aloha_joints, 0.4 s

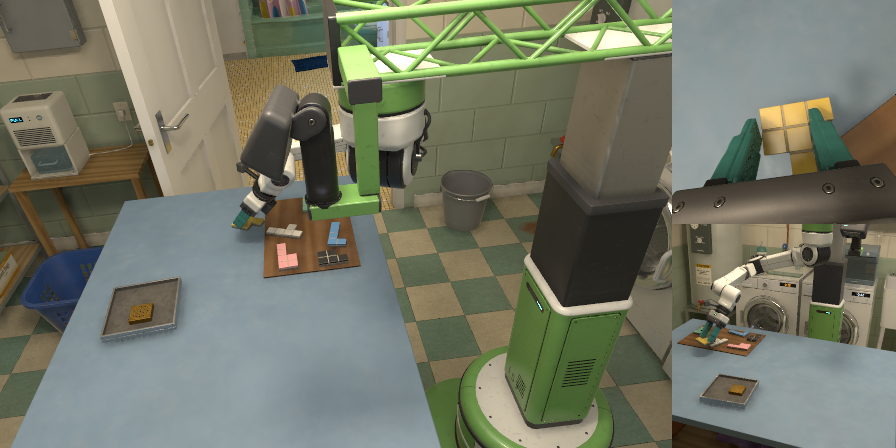R joints 114 73 -103 108 -130 48 33, 675 -393 927, 57 -29 -77, -45 -89 0, 52. Torso joints 492. Base. Camera 452 750 1693, -2 -81 -59, -99 8 -7
[1.991, 1.277, -1.803, 1.880, -2.274, 0.832, 0.571, 0.55, 0.492, 0.000, 0.000, 0.000]

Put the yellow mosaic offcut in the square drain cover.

[1.866, 1.388, -1.925, 1.788, -1.825, 0.582, -0.003, 0.44, 0.492, 0.000, 0.000, 0.000]
